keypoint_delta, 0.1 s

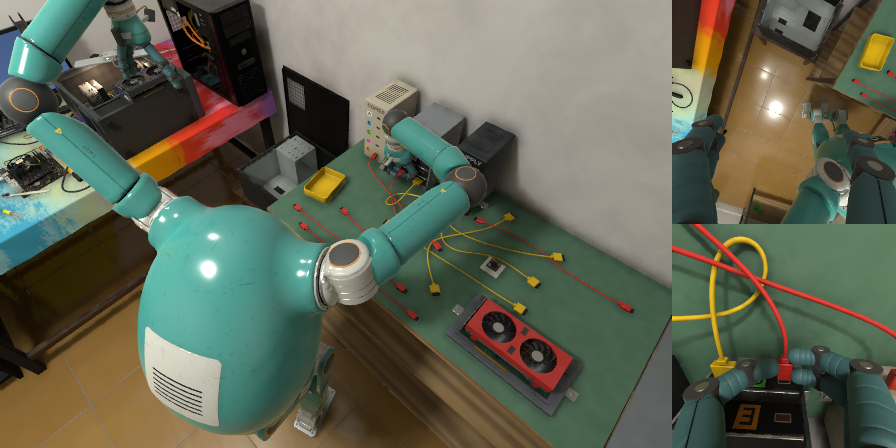R 169 891 890, 15 98 12, -77 4 63, 9, tips 0 -13 129, 12 11 130, -12 14 131. L -474 502 866, 0 100 0, 91 0 -40, 126, tips 0 75 145, 12 -74 147, -12 -74 147. Base. Camera 1722, -3 79 62, 100 4 0

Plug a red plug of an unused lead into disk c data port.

R503499503494501505507500494t500511494i500493496m500490496 L500500500 B500500500
